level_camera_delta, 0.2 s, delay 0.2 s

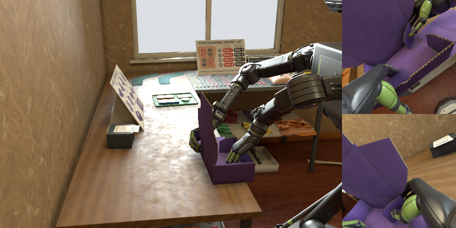R 120 632 1274, 9 35 -93, -99 -1 -10, 26, tips 15 19 124, 21 59 125, 4 62 125, -13 58 122, -28 60 109. L 276 658 1152, 20 98 0, 98 -20 5, 96, tips 15 13 123, 21 -105 124, 4 -107 125, -13 -107 121, -28 -104 102. Base. Camera 1447, -1 36 93, 100 2 0

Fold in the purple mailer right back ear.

R498500497500500500486t500509499i500494500m500493500r500493500l500494500 L505508499500500495500t499500500i500501501m500499500r499500500l501501500 B500500500
